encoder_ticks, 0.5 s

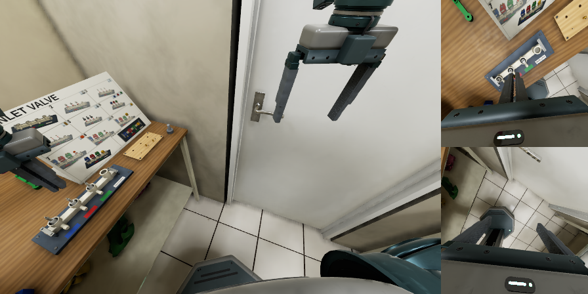R joints -12 136 40 125 -42 79 -121, 391 -267 316, 0 0 -100, -12 -99 0, 128. L joints 117 77 -104 128 -78 95 -99, 426 408 136, 1 0 -100, 50 -87 1, 6. Torso joints 637. Base. Camera 133 -13 514, 69 -12 -72, -18 -98 0
1906,3601,2503,3470,1570,2948,674,128,3380,2924,866,3510,1161,3134,926,6,637,0,0,2048

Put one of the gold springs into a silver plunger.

1904,3602,2503,3469,1569,2948,673,128,3370,3058,879,3577,1136,3176,868,6,637,0,0,2048
